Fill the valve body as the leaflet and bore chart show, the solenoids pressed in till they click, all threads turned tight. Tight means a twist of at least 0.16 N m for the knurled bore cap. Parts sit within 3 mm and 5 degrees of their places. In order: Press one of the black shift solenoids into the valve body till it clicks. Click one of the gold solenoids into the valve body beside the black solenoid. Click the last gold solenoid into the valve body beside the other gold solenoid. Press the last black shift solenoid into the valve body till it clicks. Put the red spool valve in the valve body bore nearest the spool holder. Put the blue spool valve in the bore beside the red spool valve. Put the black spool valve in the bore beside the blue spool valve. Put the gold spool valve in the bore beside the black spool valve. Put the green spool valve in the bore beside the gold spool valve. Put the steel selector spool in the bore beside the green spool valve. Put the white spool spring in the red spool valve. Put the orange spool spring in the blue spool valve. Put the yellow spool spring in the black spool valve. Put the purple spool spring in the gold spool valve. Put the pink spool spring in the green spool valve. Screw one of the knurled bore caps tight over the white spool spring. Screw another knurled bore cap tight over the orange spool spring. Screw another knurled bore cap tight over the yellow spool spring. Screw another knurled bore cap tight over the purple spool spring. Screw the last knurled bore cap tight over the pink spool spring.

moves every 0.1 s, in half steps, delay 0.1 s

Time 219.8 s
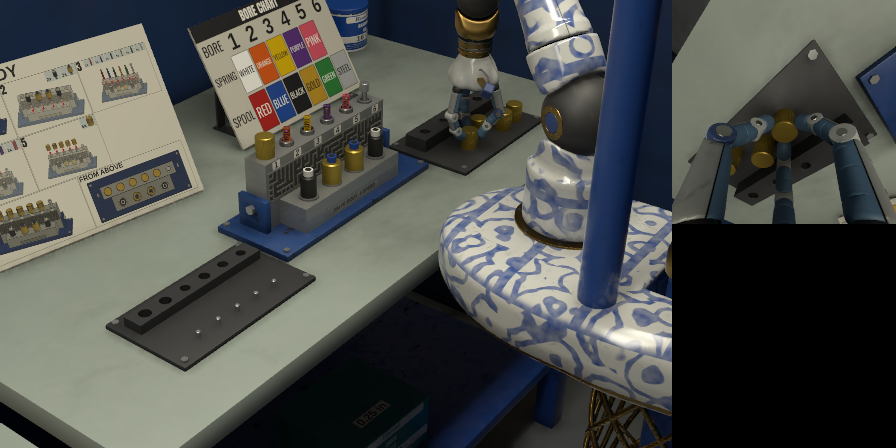C531 R560724703500600500406500535027t500478647i519511647m482510647e561602647

R500496500500498500500
R498480498500484500500
R492464492500468500500
R474450480500448500500
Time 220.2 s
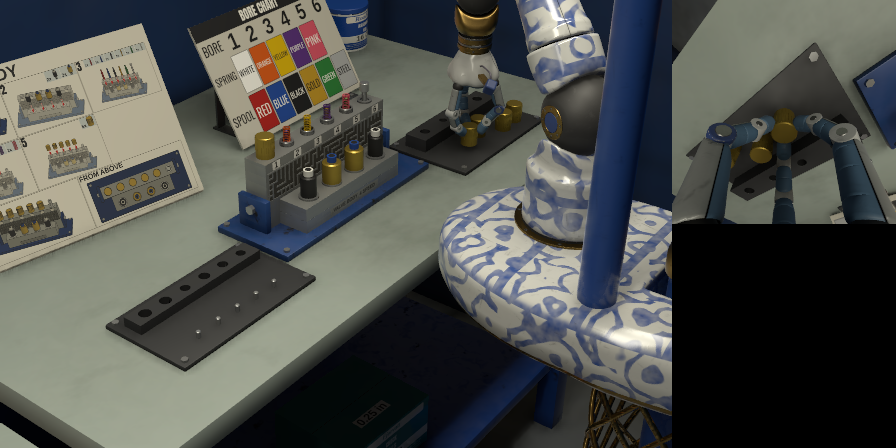C531 R559721703500600500404500526024t500480646i518510646m483510646e562601646

R454444468500432500500t500517492i479488488m520489488
R440446456500426498500t500519491i477486486m522487486
R430452450498426498500t500521489i475485484m524486484
R422456446498426500500
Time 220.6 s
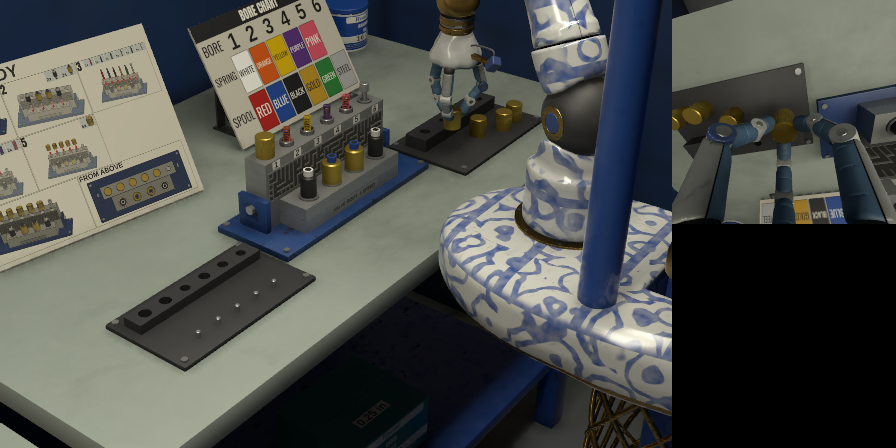C531 R546708693500600501405500469024t500480646i517510646m483510646e564592634

R420458444498426500500
R420458442498426500500
R420458442498424500500
R420458444500426500500
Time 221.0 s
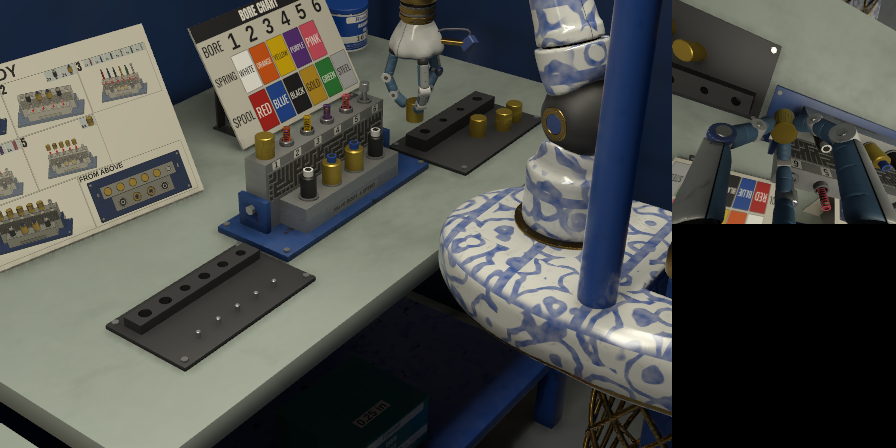C531 R528699681500600500438500421023t500480646i517510646m483510646e564588625

R420458444500426500500
R420458444498426500500
R418458444498426500500
R420458444498426502500
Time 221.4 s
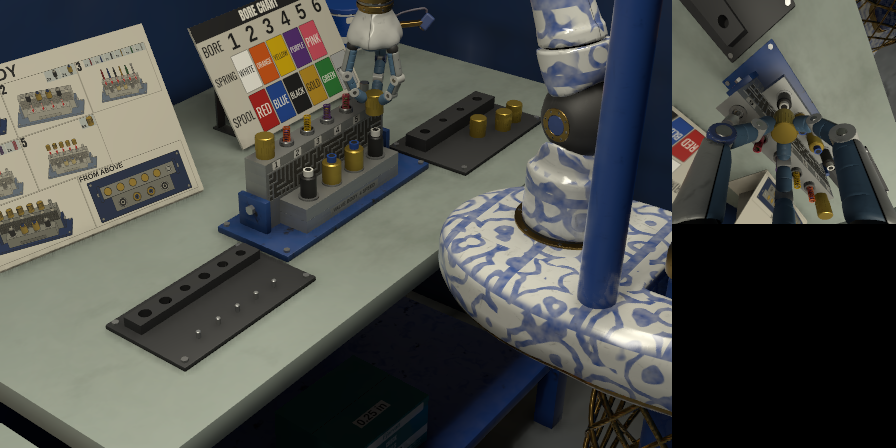C531 R513690670501600500484500401023t500480646i517510646m483510646e563586621

R420458444498426502500
R420460444498426500500
R420462444500426500500
R420470442500426500500
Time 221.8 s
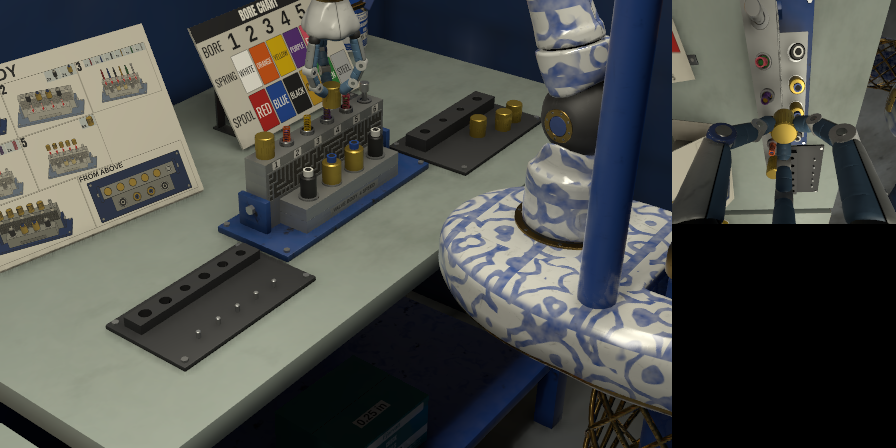C531 R495681657500600500540500408023t500480646i517510646m483510646e560586618

R424484446498428500500
R442510460498436502500
R464530476500448502500
R484530490500466502500
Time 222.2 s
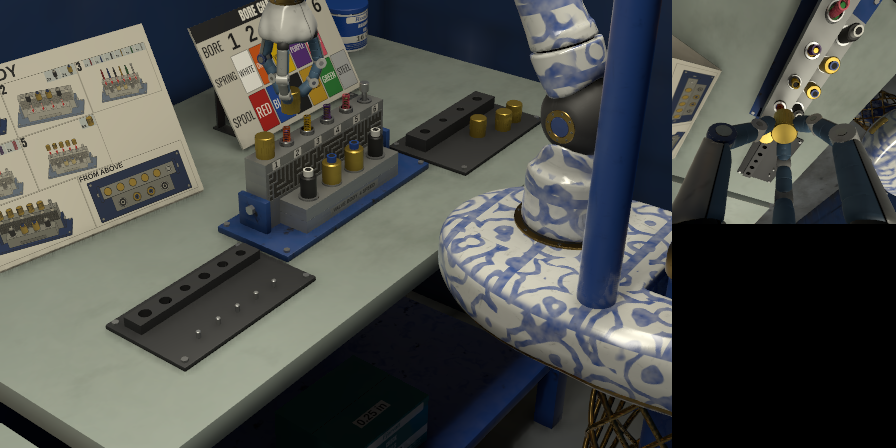C531 R480681646500600500583500444023t500480646i517510646m483510646e552590621

R496522498500482500500
R502512500500492500500t500518491i479485487m522488486
Rt500514494i483488491m517491490
hold
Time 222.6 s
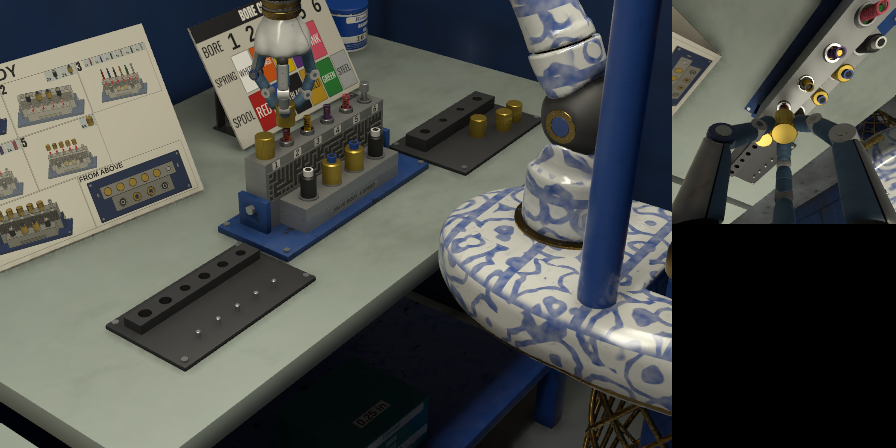C531 R479685646500600500588500452024t500480646i518510646m483510646e551591622

Rm517490490
Rt500515493
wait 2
R500502502
R500506502
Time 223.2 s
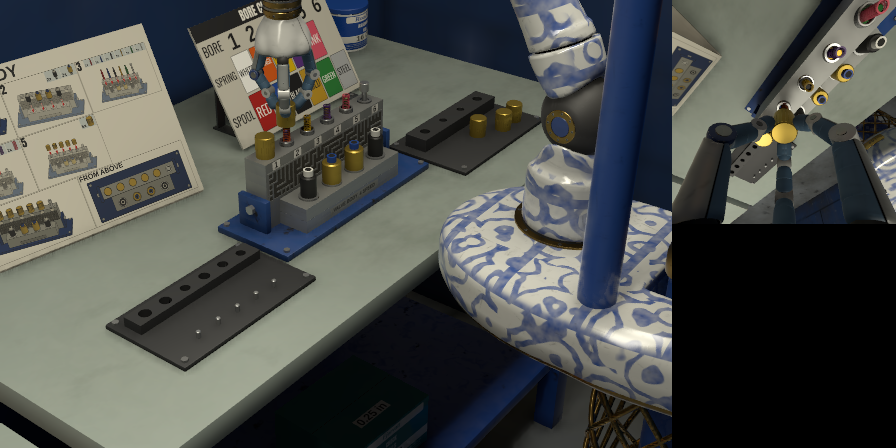C531 R479685646500600500588500452024t500480646i518510646m483510646e551591622

R500508502
R500510502
R500512500e494500496
R502510500
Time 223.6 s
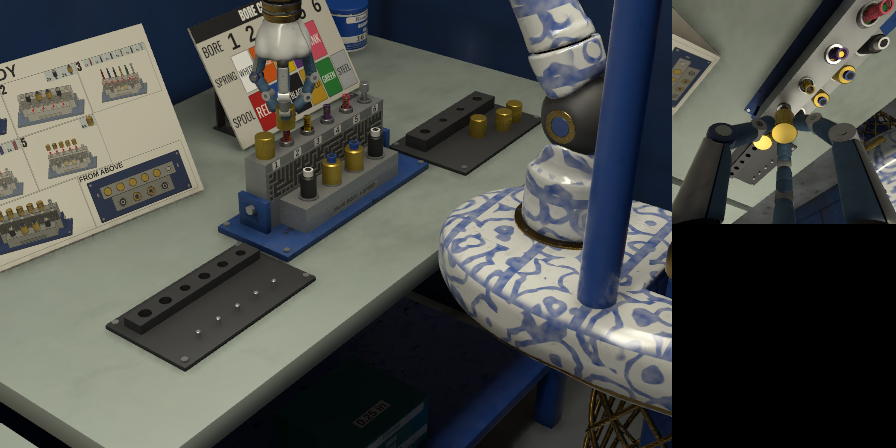C531 R479686646500600500588500452024t500480646i518510646m483510646e551592623

R502510500i482489490m516489491
R500510500
R500510500
R500510500
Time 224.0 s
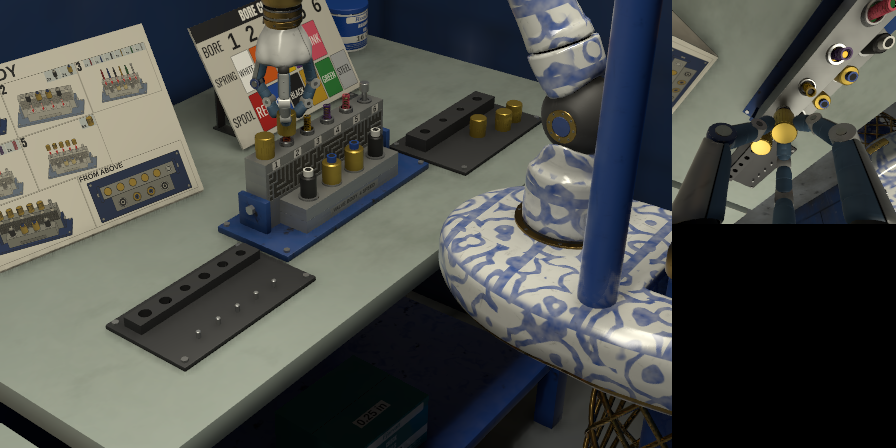C531 R479689646500600499588500452024t500480646i518510646m483510646e550592622

R500510500
R500510500
R500510500
R500510502
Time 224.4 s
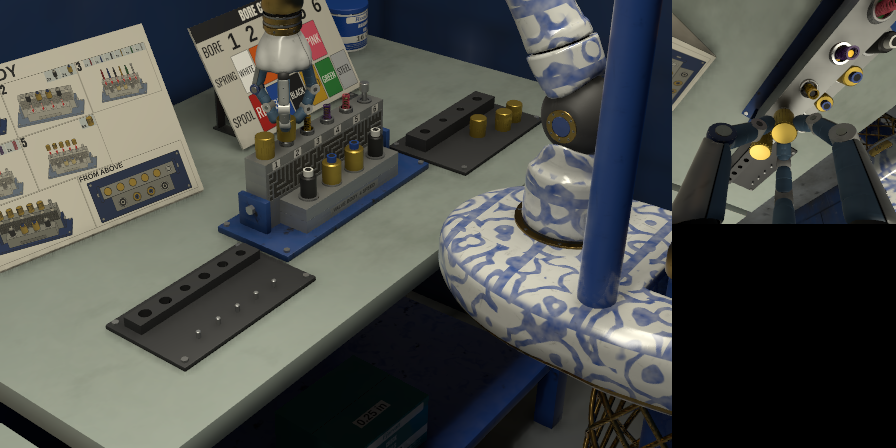C531 R479692646500600499588500452024t500480646i518510646m483510646e549593623

R500510500
R502510500
R500498500t501516492i481488489m518489489
R500498500t501517492i480487489m519488489
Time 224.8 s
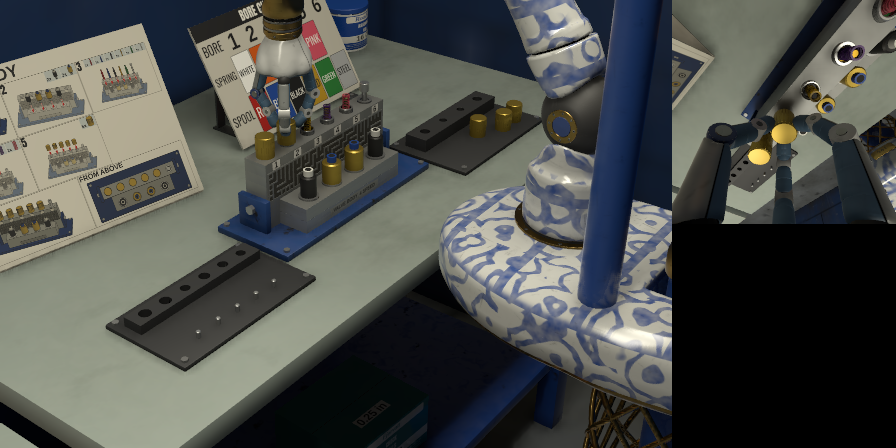C531 R479693646500600500588500452024t500480646i518510646m483509646e549593623

hold
hold
hold
hold
R500500500500546502500t501515493i483489491m516490491
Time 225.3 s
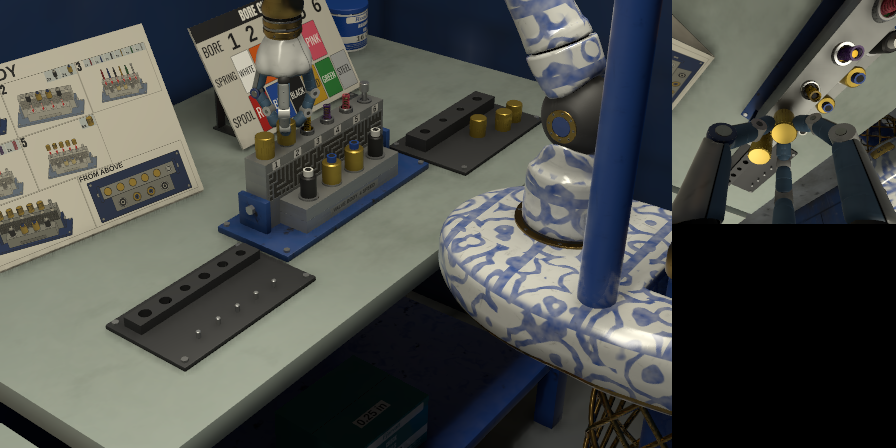C531 R479693646500600500588500452024t500480646i518510646m483509646e549593623

R500500500500592502500
R500500500500606502500t501516492i481488490m518489490
R500500500500606500500t501519491i479487488m520487488
R500498500500608500500t501520489i476486485m522486485
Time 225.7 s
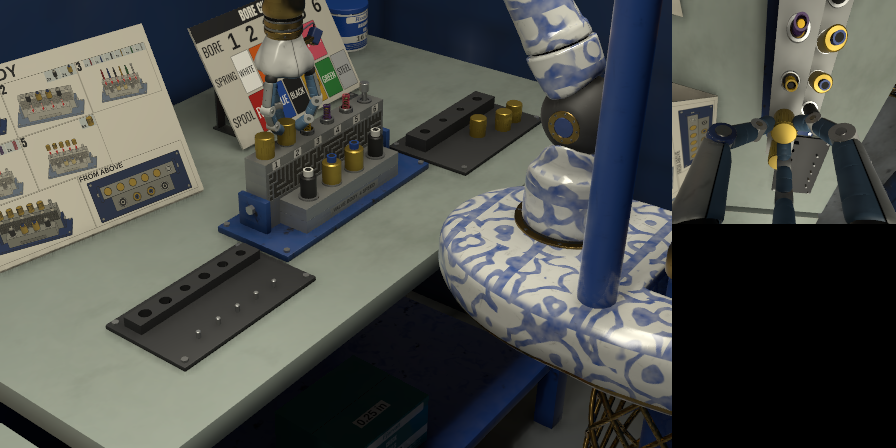C531 R479693646499600500531500405024t500480646i518509646m483510646e547592620

R500498500500606502500t501521488i475485484m523485484
R500498500500606502500t501521489m523485485
R500498500500606500500t501521489
R500498498500606500500
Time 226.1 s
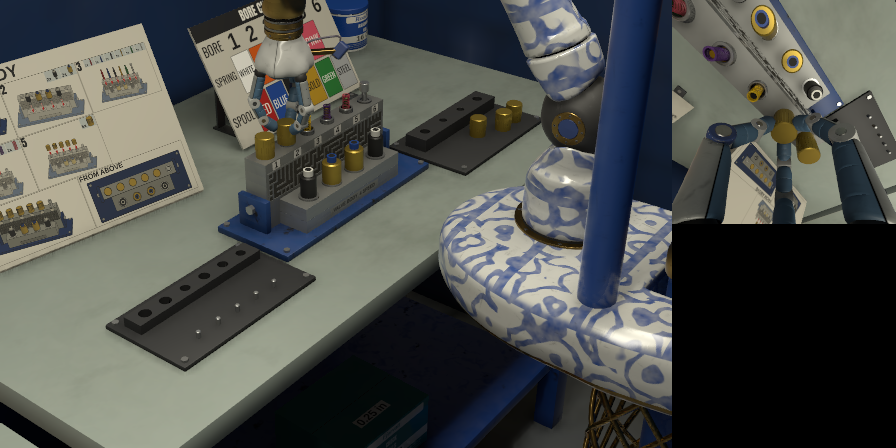C531 R479693646500600500452500412023t500480646i518509646m483510646e546592616

R500498498500606502500
R500498498500608502500e488500476
R500498500500608500500
R500498498500606500500
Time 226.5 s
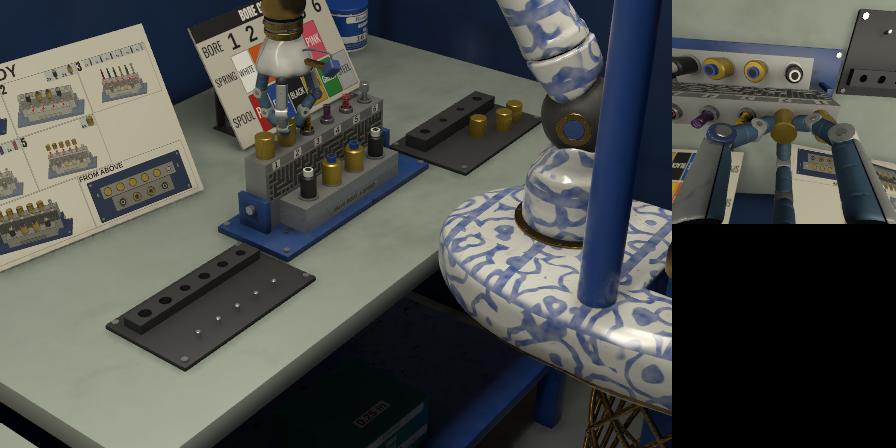C531 R479693646500600501403500476023t500480646i517509646m483509646e543592611

R500498498500606502500
R500498498500606502500
R500498498498606500500
R500498498498608500500
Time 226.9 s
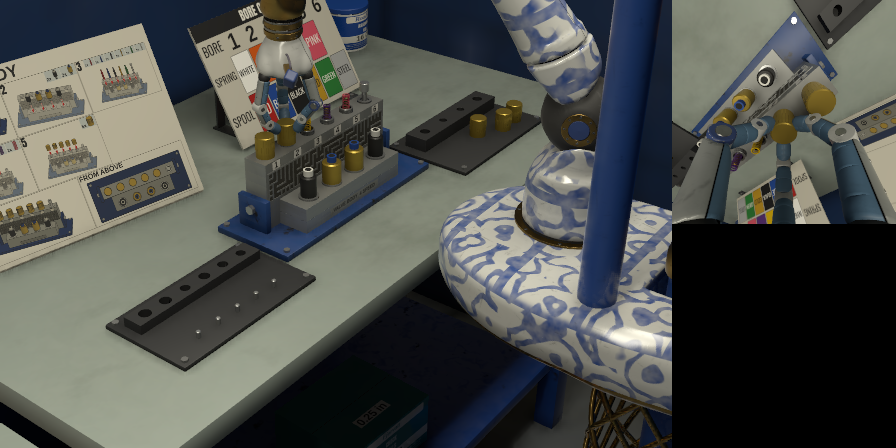C531 R479693646500600500416500555023t500480646i517510646m482510646e541592608

R500498498500606500500
R500498498500606500500
R500498498500606500500e486506474
R500498498500606500500
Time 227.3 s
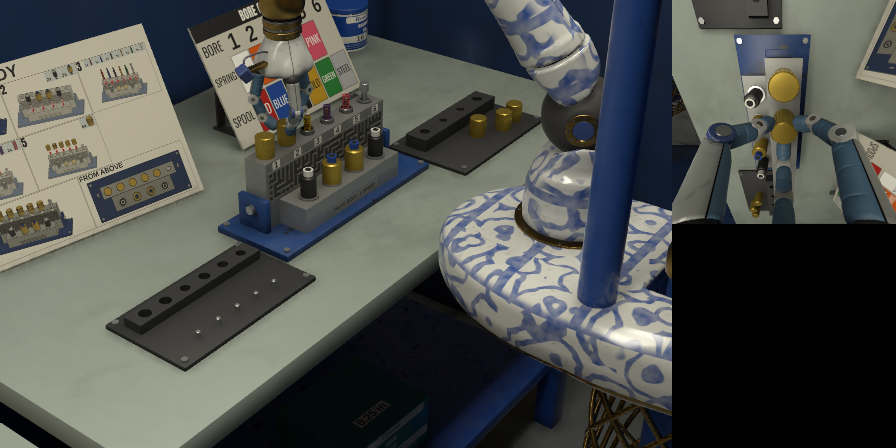C531 R479693647501600500483500598023t500480646i517510646m483510646e538594603

R498498498500606502500
R500498498500606502500
R500498498500608500500
R498498498498608500500
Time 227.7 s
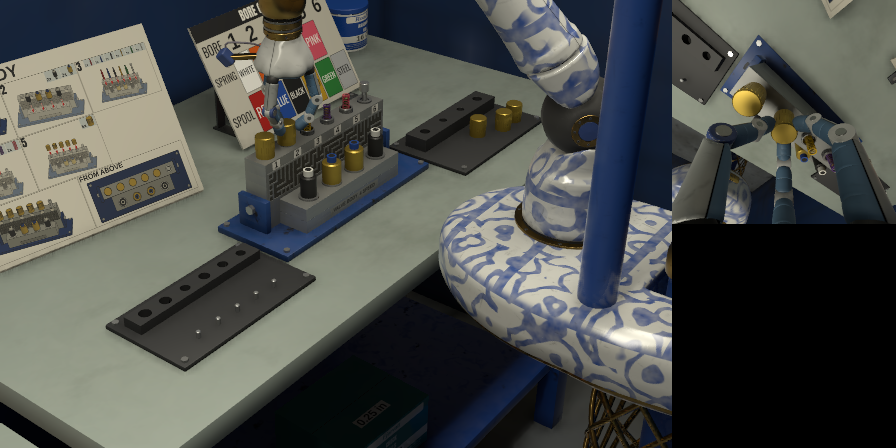C531 R480693647501600500551500586023t500480646i517510646m483510646e536594600

R498498498498608500500
R500498498500606500500
R498498496500606500500e484512470
R498498496500606500500
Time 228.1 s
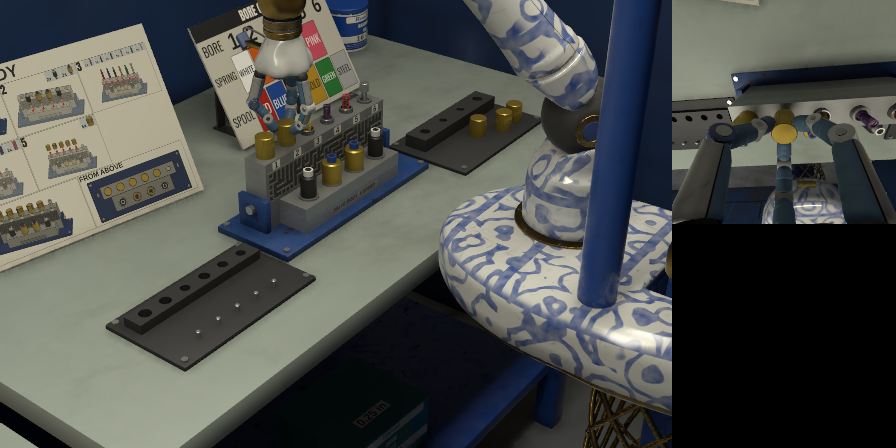C531 R480693647500600499598500520024t500481646i517510646m483510646e533597596

R498498496500606500500
R498498496500608500500
R498498496498600502500
R498498498498562502500
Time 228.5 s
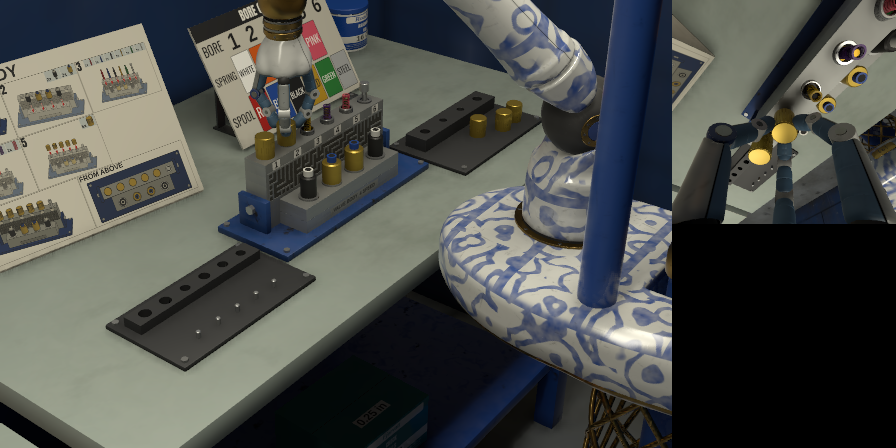C531 R480693647500600500582500443023t500480646i519509646m484510646e529600590

R498496498500520500500t501521489i474486484m521484485
hold
hold
Rt501516492i480489489m516487490
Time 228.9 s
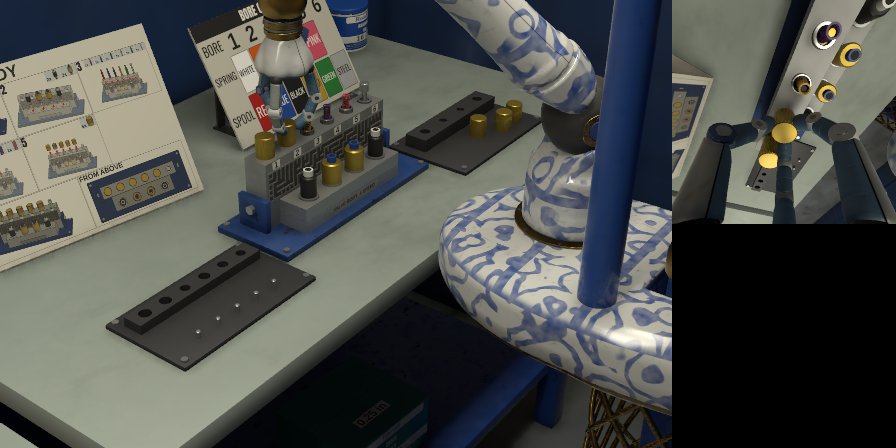C531 R480693647500600500570500429024t500480646i518509646m484510646e528601588

R498492498500494500500t500506498i493496497m506496497
R498488498500474500500t500499500i501500500m500501500
R500484498500448500500t500499500m499501500
R502484500500416500500t500498500i500499499m498501500
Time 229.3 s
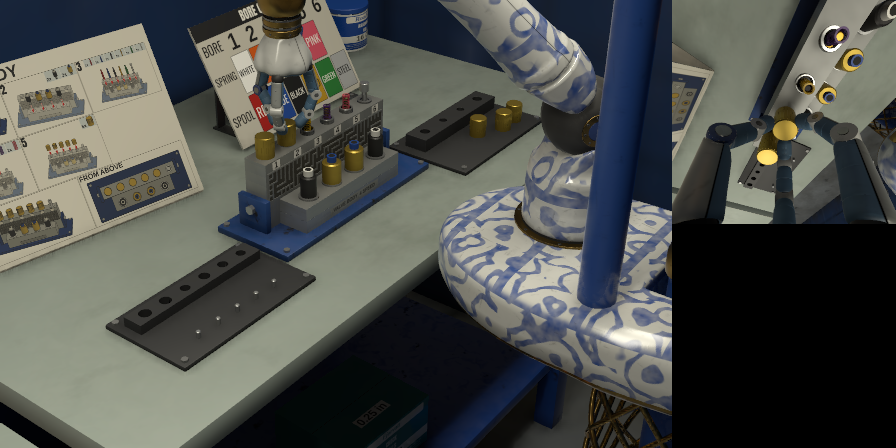C531 R479692646500600500579500439027t500479647i521511648m483510646e528601588

R500488502500394500500t500498500i500499499m497501500
R500494502500386500500t500497500i502501500m496502500
R502498500500384500500t500497500i502502500
R502500500500384500500i501502500m497501501e514488520
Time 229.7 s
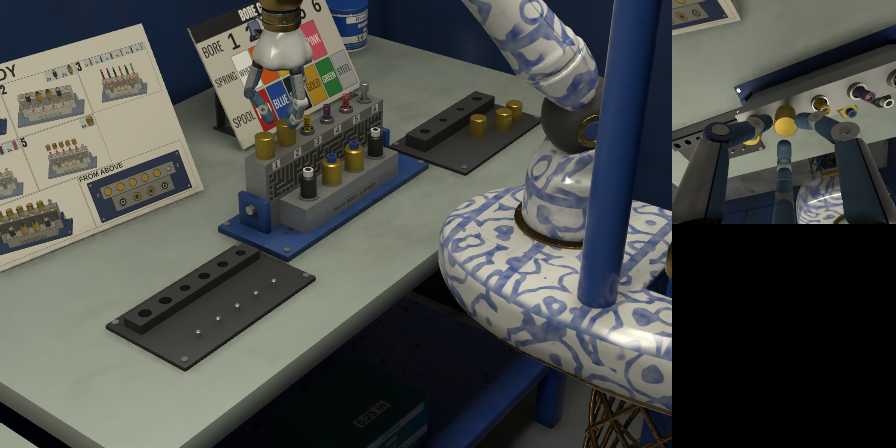C531 R479690646501600499597499526032t500476646i522511647m480512646e534596595

R500500500500384500500
R500500500500384500500i500501500
R500498502500386500500
R500498500500384500500
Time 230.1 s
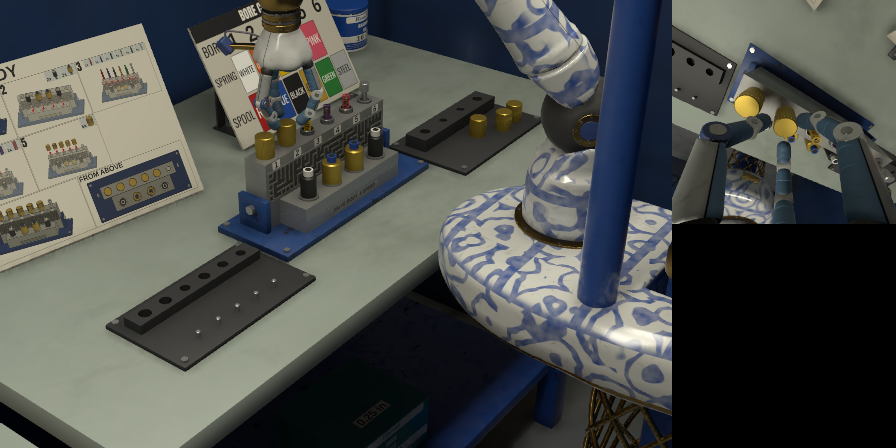C531 R479690646501600500541500591035t500475646i522512647m478512647e537594600

R502500500500384500500
R502500500500384500500
R500500500500386500500
R500500500500384500500
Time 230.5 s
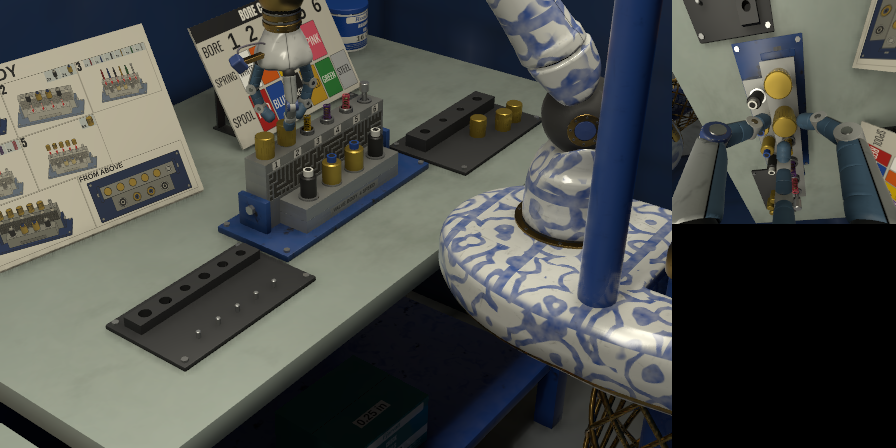C531 R479690646501600500455500589035t500475646i522513647m478512647e540592605

R500498502500382500500
R500498502500384500500
R500500500500386500500
R500500500500384500500
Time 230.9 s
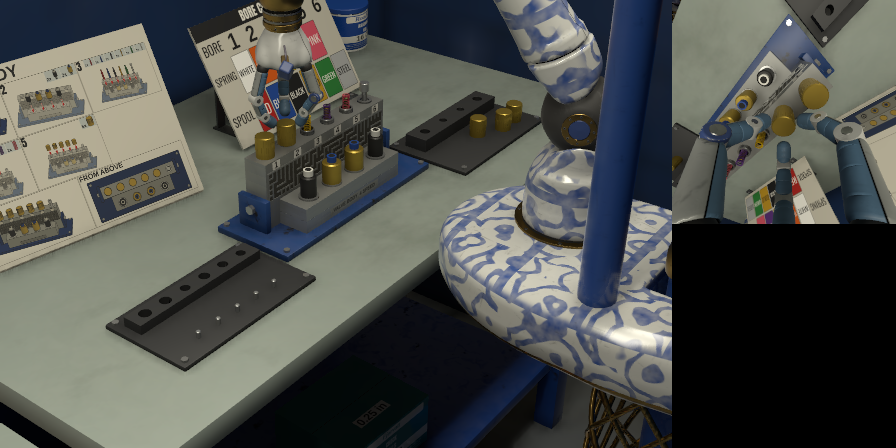C531 R479690646500600500402500520035t500475646i522513647m478512647e543591609

R502500500502386500500e508500512
R502500500502384500500
R500500500500384498500
R500500502500384498500
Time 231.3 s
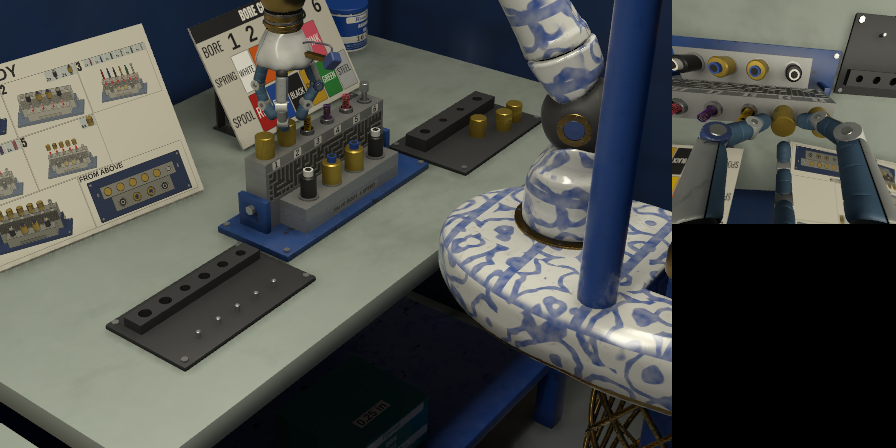C531 R479690646499600501416500446035t500475646i522513647m478512647e545591611

R500500500500384500500
R500502498500384500500m500501500
R502506500500384498500
R500508502500384498500
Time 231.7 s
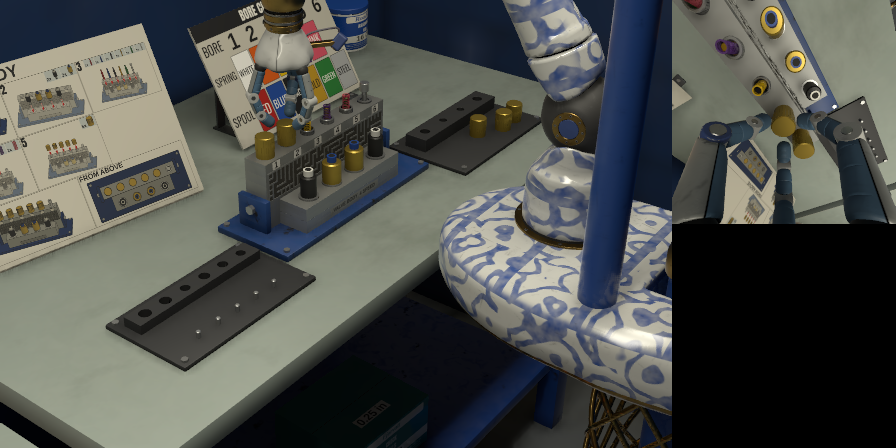C531 R479690646499600500490500401035t500475646i522513647m478513647e547591616

R500508500500384500500
R500506500500386500500
R500506500500392500500t500503500i497499500m503498500
R500504500500422500500t500505500i495498500m505497500
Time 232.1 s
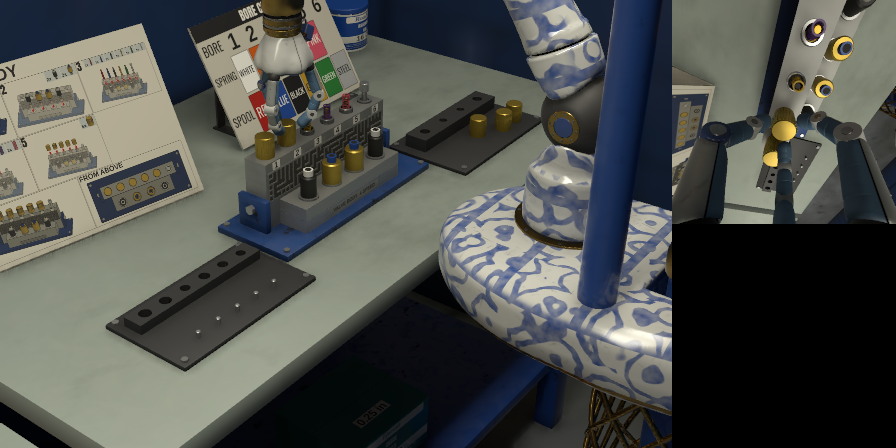C531 R479692646500600499577499436034t500475646i522512647m478513647e548593622

R502502500500460500500i495497500m505497500
R502500500500484500500t500505500i495497500m505497500
Rt500503499i495497498m505497498
R500500500t500512495i486491492m515491492
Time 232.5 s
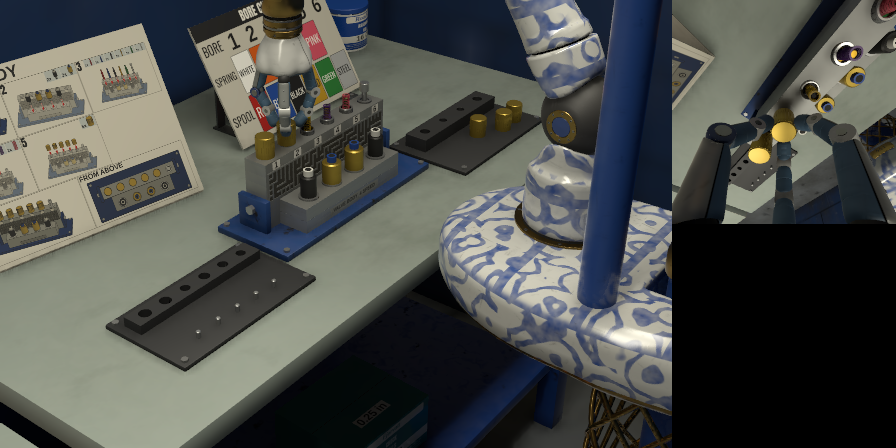C531 R479692646500600499588500452026t500479647i518511647m482510647e549593623

Rt500519490i477486485m525486484
R500500500500508500500i478487486m524487485
R500498500500546500500e494496484
R500498500500586502500m523488486
R500498500500604502500t500518491i477488486m524487485
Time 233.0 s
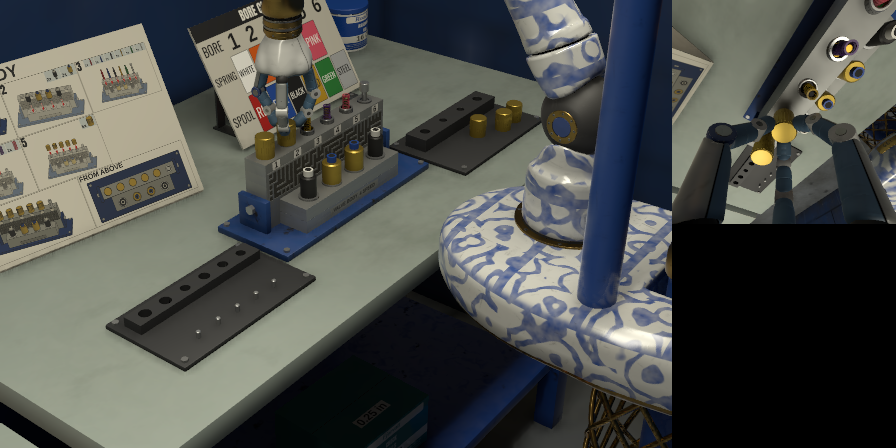C531 R479693646500600499579499439024t500480646i518509646m483510646e548593622

R500498500500606500500t500520489i474487483m525485483
R500498500500606500500
R500498500500608502500t500520490
R500498500500608502500
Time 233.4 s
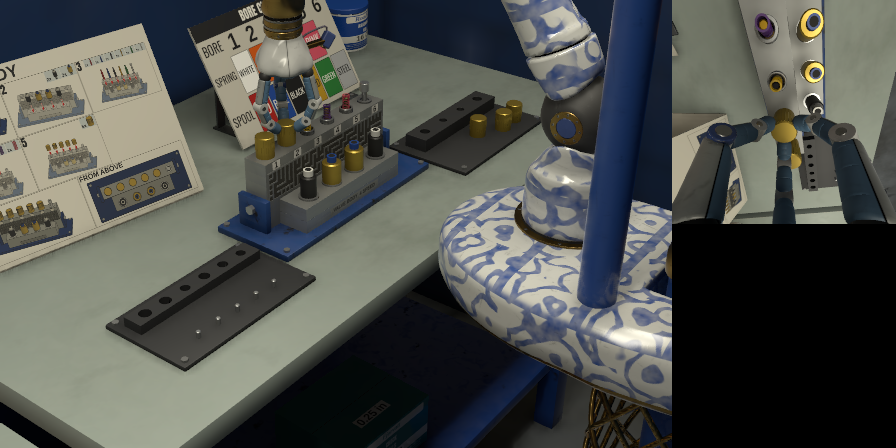C531 R479693647499600500501500400024t500481646i518509646m483510646e546592617

R500498498500606500500
R500498498500606500500
R500498500500606500500
R500496500498606500500
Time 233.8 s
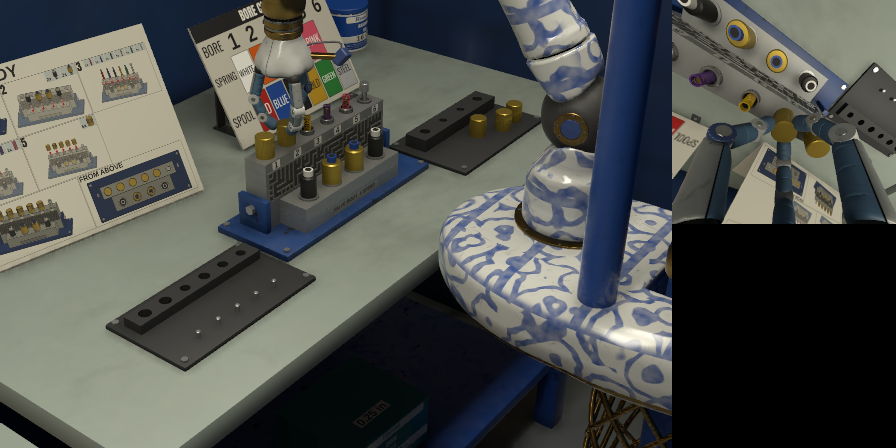C531 R479693646499600501435500424024t500480646i518509646m483510646e545592614

R500496500500606502500e488502476
R500498498500606502500
R500498498500606500500
R498496500500608500500
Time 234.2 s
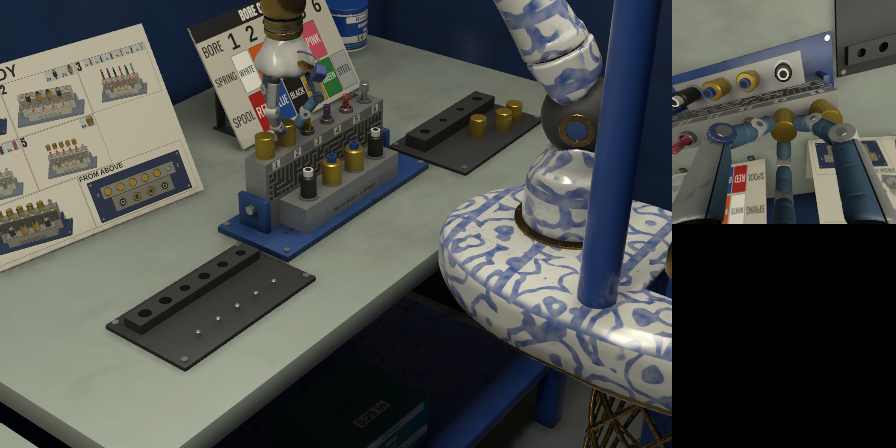C531 R479693646500600501400500496024t500480646i517509646m483510646e542592609

R498496498500606502500
R500498498500606502500i474488484m526486483
R500498500498606500500
R498496498498608500500
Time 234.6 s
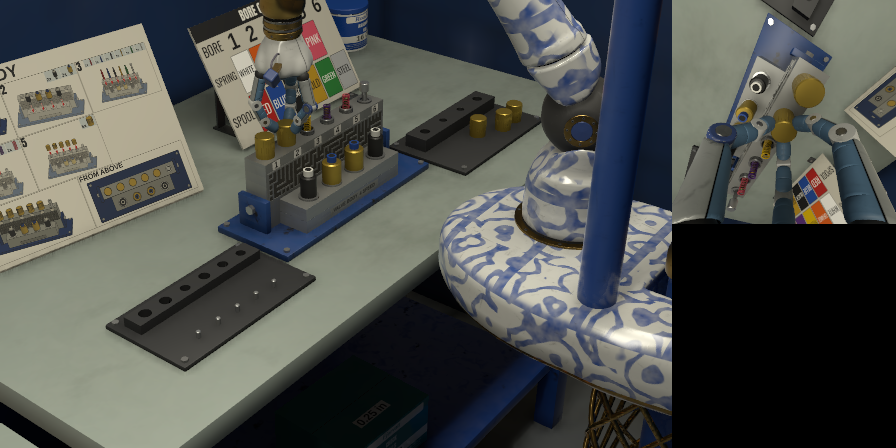C531 R479693647501600501436500577024t500480646i517510646m483510646e539593605

R498496498500606500500
R500496498500606502500e486506474
R500496500500606502500
R498496498500606500500
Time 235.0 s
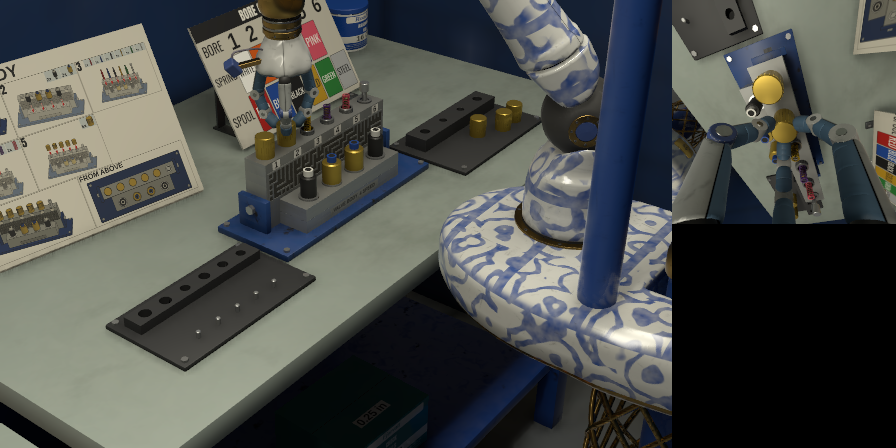C531 R479693647501600500504500600024t500481646i517510646m482510646e537594601

R498496498500606500500
R500496498500608500500
R500498498500606500500
R500498498500606500500
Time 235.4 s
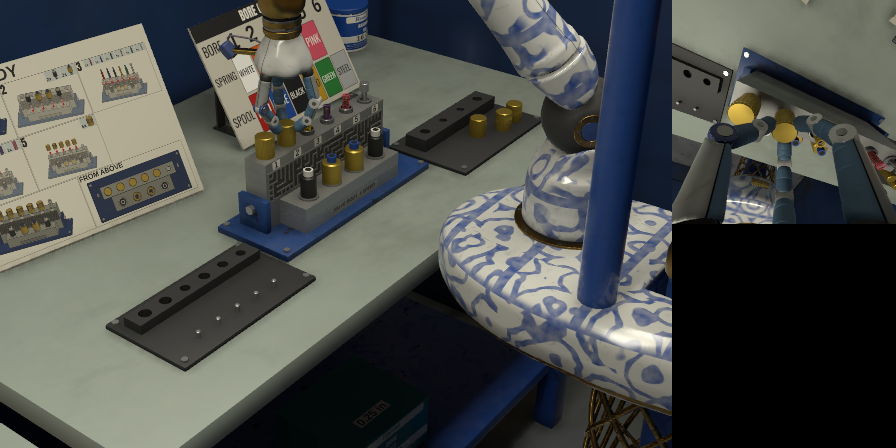C531 R479693647501600499582500558024t500481646i518511646m483511646e533597595

R500496498500606500500
R500496498498606500500
R500498498498606500500e480518470
R500496498500606500500
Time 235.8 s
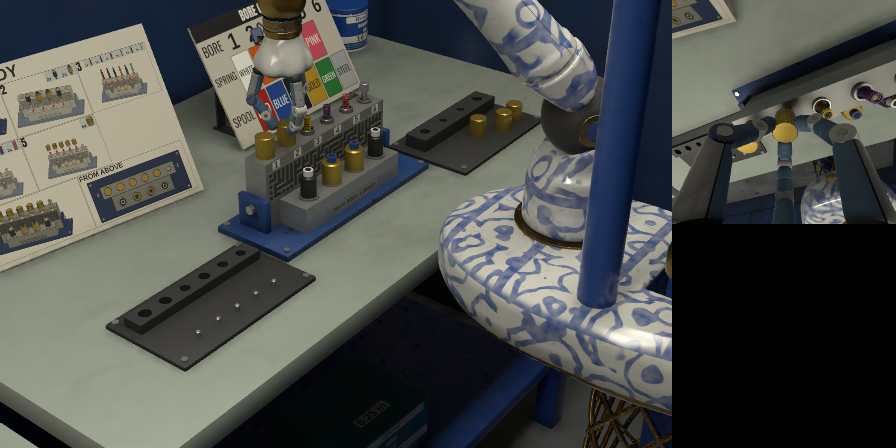C531 R479693647500600499598500480024t500481646i518511646m483511646e529600590

R500496496500600500500
R500498496498560500500
R500496496498520500500
hold
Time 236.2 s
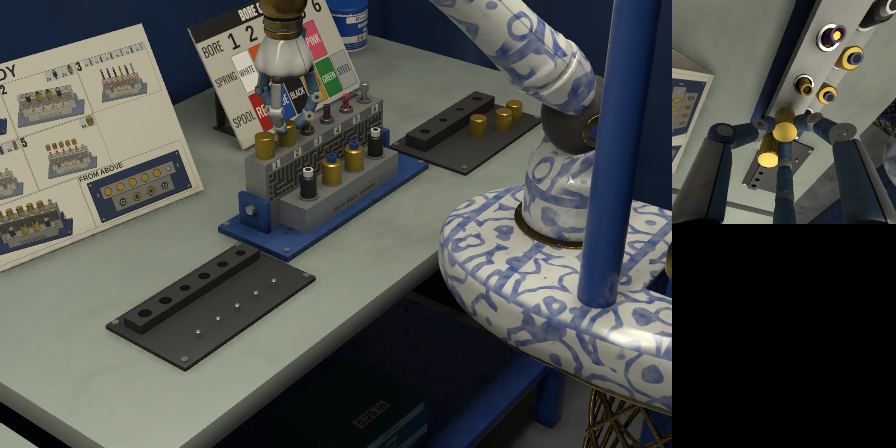C531 R479693647500600499571500429024t500481646i519510646m484511646e527602587

hold
R500494496500498500500t500515493i478491489m519488489
R500492496500494500500t500505498i492497497m507496497
R500490498500474500500t500499500i501500500m499500500
R500488498500448500500i501500500m499501500
